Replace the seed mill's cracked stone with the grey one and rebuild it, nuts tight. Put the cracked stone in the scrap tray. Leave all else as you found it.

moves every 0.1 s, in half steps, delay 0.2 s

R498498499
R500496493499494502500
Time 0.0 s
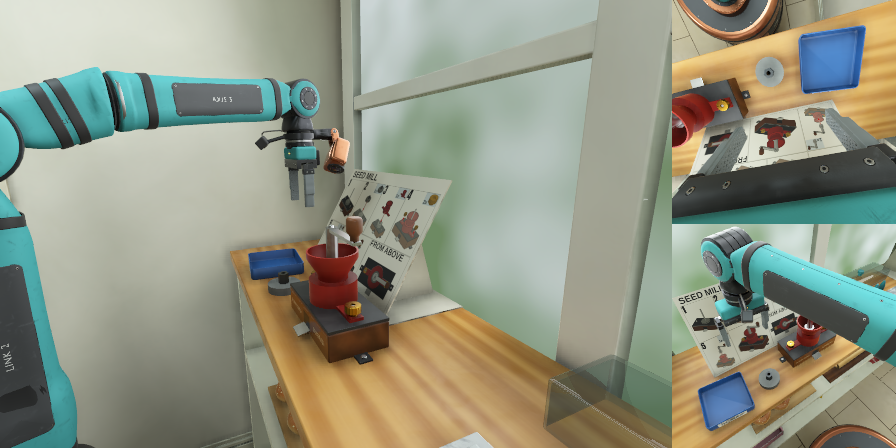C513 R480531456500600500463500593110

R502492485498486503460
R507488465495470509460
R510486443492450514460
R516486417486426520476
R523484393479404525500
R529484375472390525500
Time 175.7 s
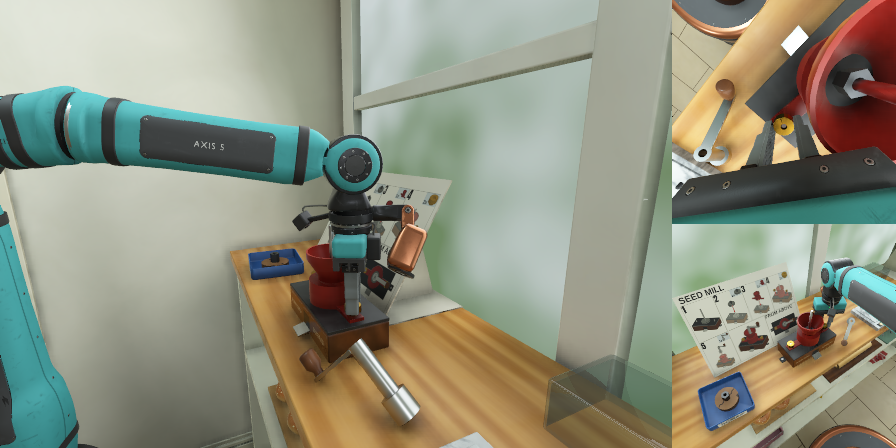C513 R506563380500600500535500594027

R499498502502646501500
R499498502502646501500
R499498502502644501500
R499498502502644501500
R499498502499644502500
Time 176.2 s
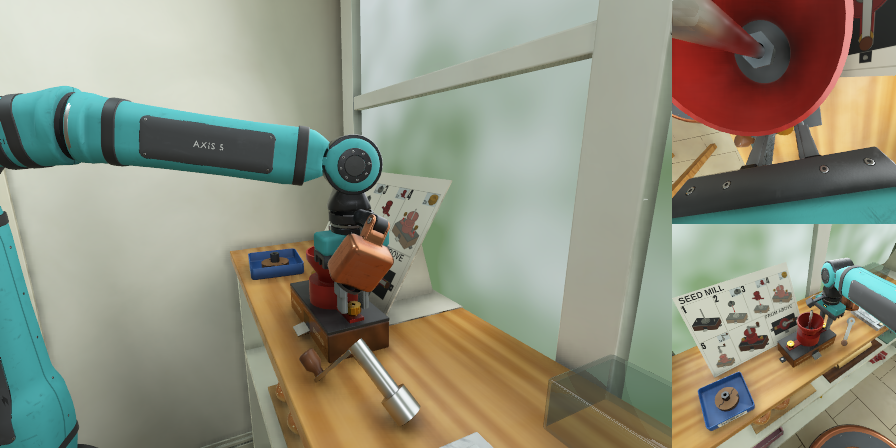C513 R506563380500600500599500517027

R499498502499644502500
R499498502502634501500
R499498502502612501500
R501498503502544501500
R501498503502472501510
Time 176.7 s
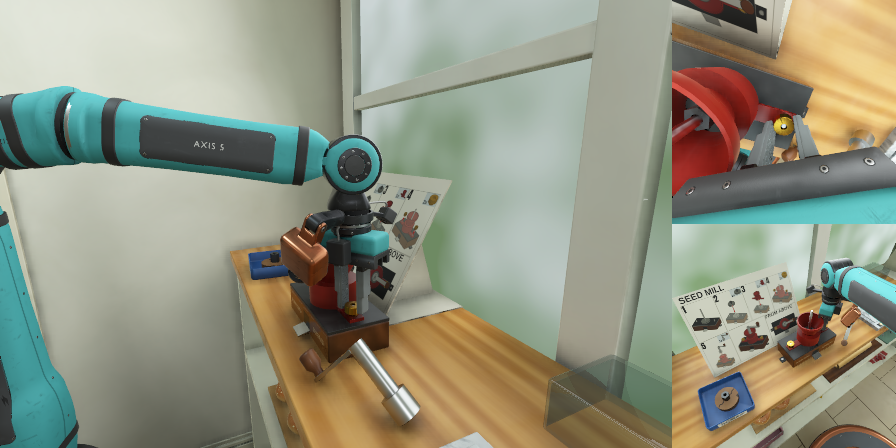C513 R506563380500600500569500428026

R501498503503410499508
R499498502501376498500
R498496499501360498500
R497496498501356498500
R498498499500356500500
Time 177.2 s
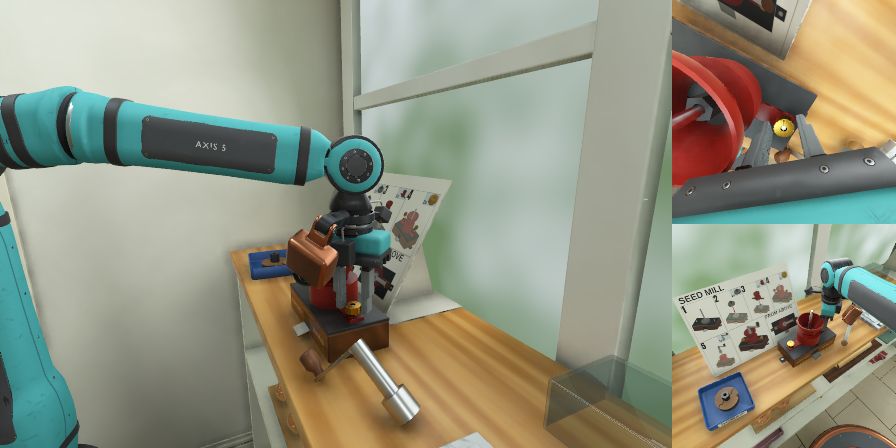C513 R506563380500600501596500472034

R497498501498356499500
R497498501499354497500
R497498501501354498500
R498498499501354498500
R498498499501356498500
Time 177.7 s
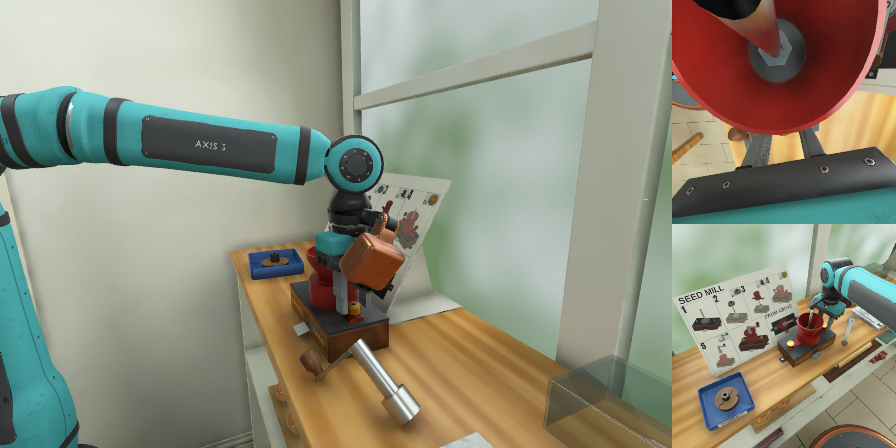C513 R506563380500600500572500569034

R498498499501356498500
R497498501501356498500
R497498501500356500500
R497498501500356500500
R498498499501366498500
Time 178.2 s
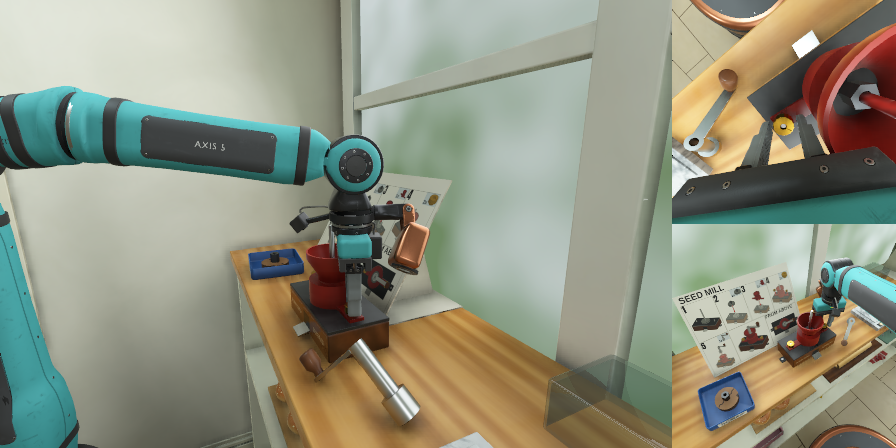C513 R506563380500600500477499597034

R498498499501388498500
R498496499501456498500
R497496501500528500480
R497498501500592500500
R498498499500624500500
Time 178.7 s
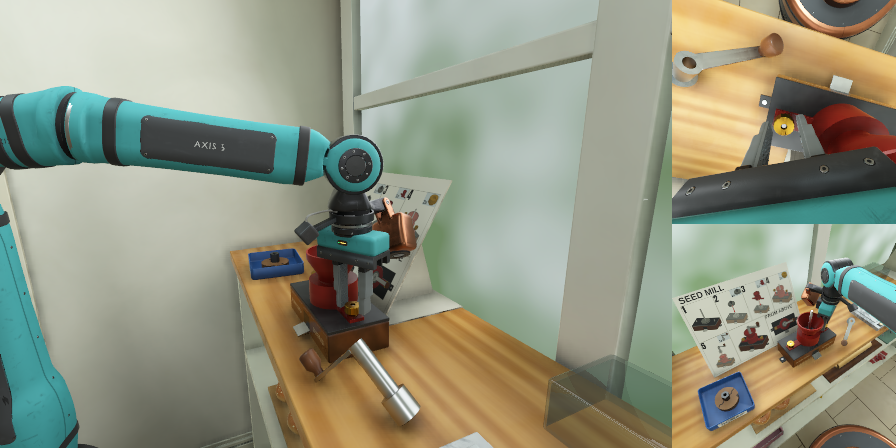C513 R506563380500600500428500569028

R498498499500640500500
R497498501500644500500
R497498501499644502500
R497498501499644502500
R497498501502644501500
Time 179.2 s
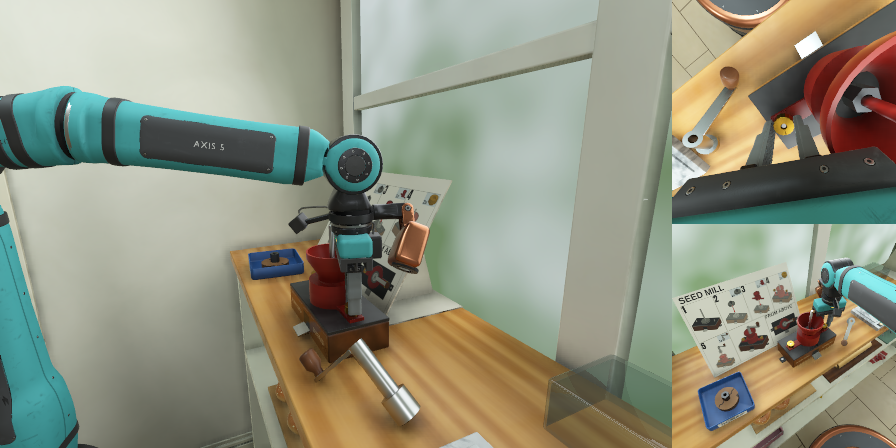C513 R506563380500600500515500599027

R497498501500646500500
R499498502500646500500
R499498502500640500500
R499498502502614501500
R499498502502584501500
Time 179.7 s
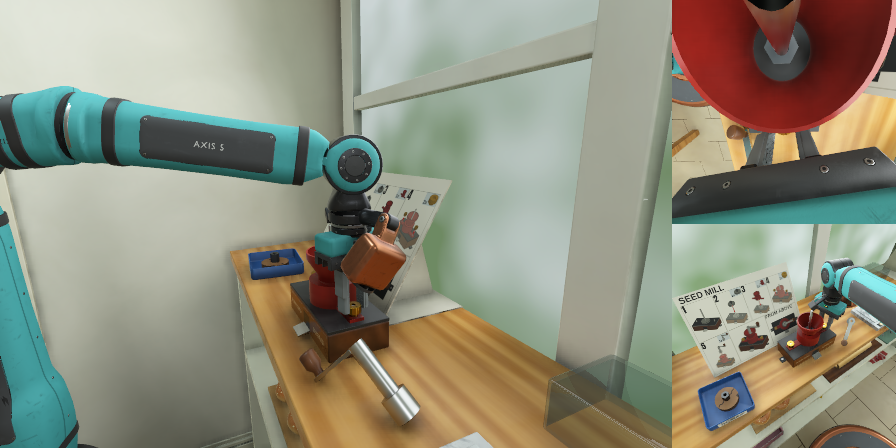C513 R506563380500600500593500538027

R499498502502560501500
R497498501500500500500
hold
hold
hold
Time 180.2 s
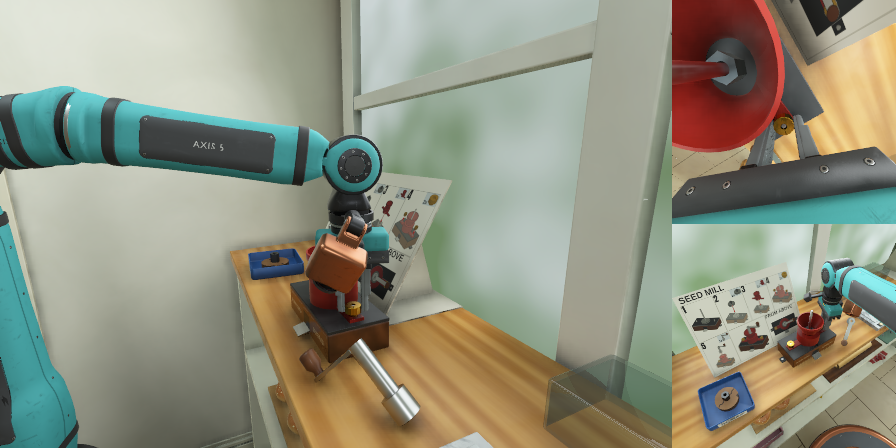C513 R506563380500600500600500507027

hold
R497498501500500500500
R497498501500512500500
R497498501500526500500
R497498501500538500500
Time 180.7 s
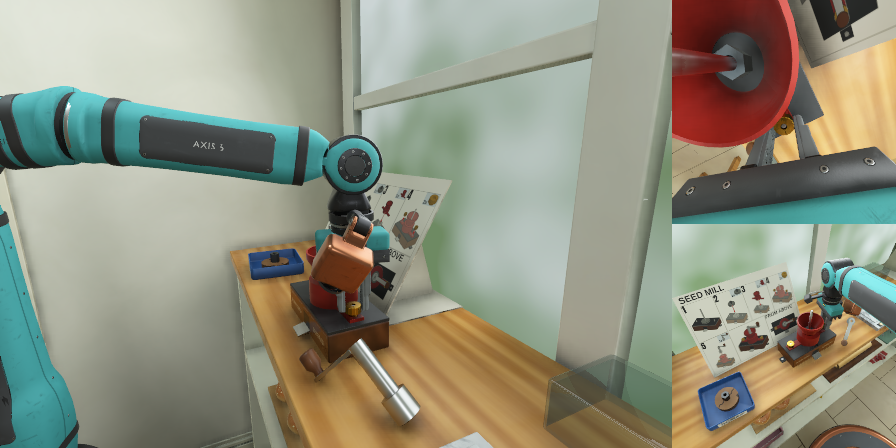C513 R506563380500600500600500509027

R497498501500542500500
R497498501500544500500
R498498499500544500500
R498498499500544500500
R498498499500542500500
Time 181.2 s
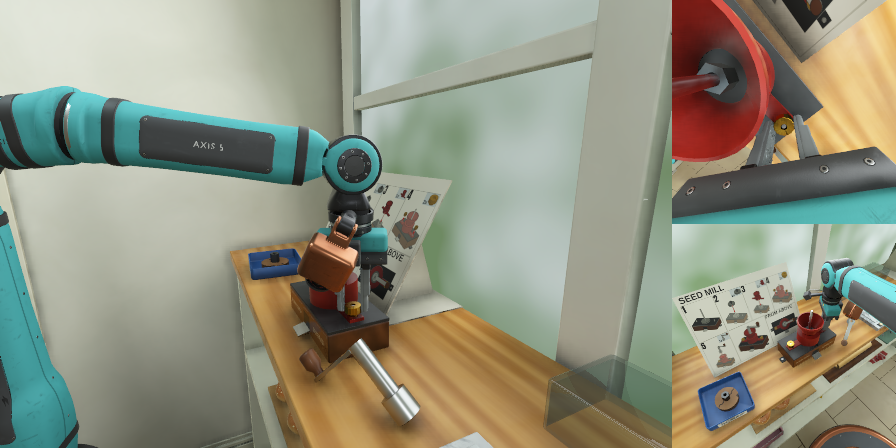C513 R506563380500600500598500481027

R498498499500532500500
hold
hold
hold
hold
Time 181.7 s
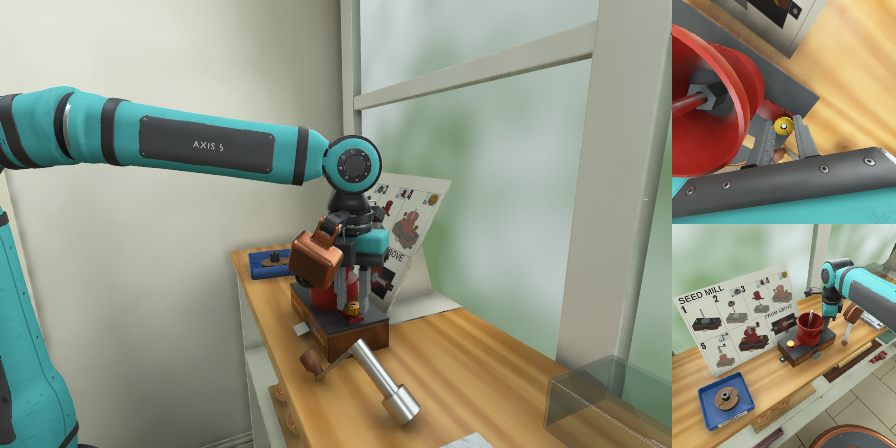C513 R506563380500600500593500463026

R500498500500502500514
hold
hold
R497498501
R497496501
R497484501
